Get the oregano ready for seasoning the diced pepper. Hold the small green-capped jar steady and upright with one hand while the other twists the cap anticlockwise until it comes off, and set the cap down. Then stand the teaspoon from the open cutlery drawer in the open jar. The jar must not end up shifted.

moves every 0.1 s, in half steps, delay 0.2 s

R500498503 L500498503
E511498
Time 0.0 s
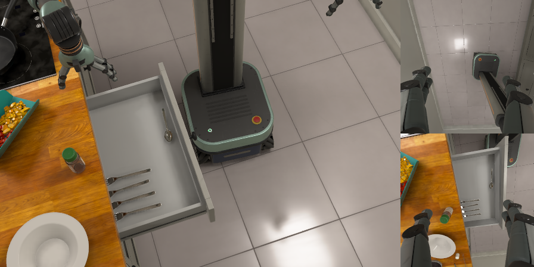C562 R404770436500600500598500521126t500425646i512574647m488574647e373741503 L601774497500600500402500479126t500575645i512426647m488426647e634701568

E536492
E567484
E590478
L502500503 E594478
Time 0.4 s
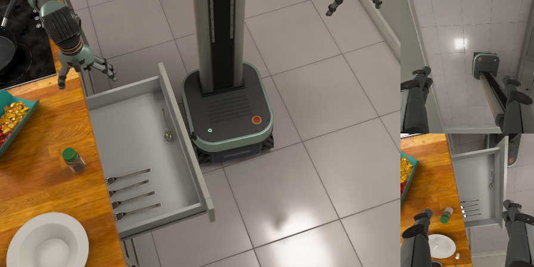C562 R404770436500600500598500521126t500425646i512574647m488574647e373742502 L601774497500600500402500479126t500575645i512426647m488426647e633701568

E574483
hold
hold
hold
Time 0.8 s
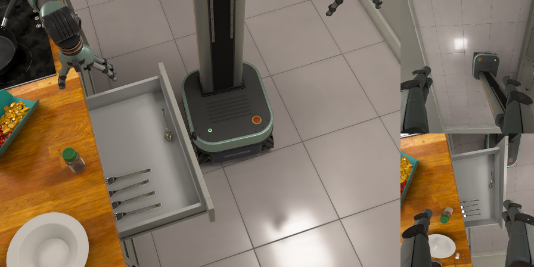C562 R404770436500600500598500521126t500425646i512574647m488574647e374742502 L601775497500600500402500479126t500575645i512426647m488426647e634702568

hold
hold
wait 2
R502502498499502494500t500508500i500492500m500492500e499484504 L500500498498498502500t500492500i500509500m500509500
R502506489499504488500t500512500i500488500m500488500e498474511 L498502492499498504500t500488500i500512500m500512500
